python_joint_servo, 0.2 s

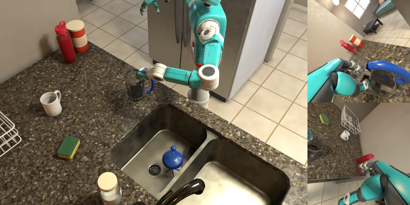R joints 131 25 -80 109 -85 99 -95, 287 -14 1276, 0 0 -100, 100 0 0, 63, tips 10 -8 81, 14 69 82, 3 70 83, -8 70 80, -19 69 68. L joints 55 80 -61 110 107 -38 -34, 342 197 1064, 17 -19 -97, -63 73 -25, 17, tips 10 -19 82, 14 -45 83, 3 -47 82, -9 -48 80, -18 -49 72. Torso joints 476. Camera 365 1153 1993, -5 -65 -76, -100 9 -1
right.servo_j([2.283, 0.438, -1.401, 1.908, -1.488, 1.735, -1.663])
right.gripper.move(0.063)
right.move_thumb(0.010, -0.008, 0.081)
right.move_index(0.014, 0.069, 0.082)
right.move_middle(0.003, 0.070, 0.083)
right.move_ring(-0.008, 0.070, 0.080)
right.move_little(-0.019, 0.069, 0.068)
left.servo_j([0.966, 1.395, -1.071, 1.922, 1.875, -0.656, -0.594])
left.gripper.move(0.017)
left.move_thumb(0.010, -0.019, 0.082)
left.move_index(0.014, -0.045, 0.083)
left.move_middle(0.003, -0.047, 0.082)
left.move_ring(-0.009, -0.048, 0.080)
left.move_little(-0.018, -0.049, 0.072)
torso.move(0.476)

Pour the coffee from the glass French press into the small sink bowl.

left.servo_j([0.959, 1.391, -1.074, 1.918, 1.875, -0.648, -0.602])
left.gripper.move(0.022)
left.move_thumb(0.010, -0.015, 0.082)
left.move_index(0.014, -0.047, 0.083)
left.move_middle(0.003, -0.047, 0.083)
left.move_little(-0.018, -0.050, 0.072)
